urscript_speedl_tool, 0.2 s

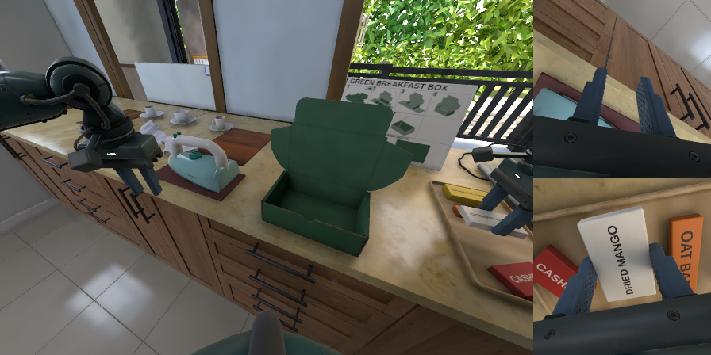R 490 299 259, 0 100 -1, 37 1 93, 54. L -263 249 301, 0 100 8, -100 0 3, 32. Base. Head 0 36. Camera 1266, 0 59 81, 100 0 0

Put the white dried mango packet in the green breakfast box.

speedl(in_tool([0.175, -0.153, -0.145, 0.02, 0.03, -0.66]), a=5) # right
rq_move(136) # right
speedl(in_tool([0.000, 0.000, 0.000, 0.00, 0.00, 0.00]), a=5) # left
rq_move(182) # left
set_base([0.000, 0.000, 0.00])
set_head([0.00, 0.00])
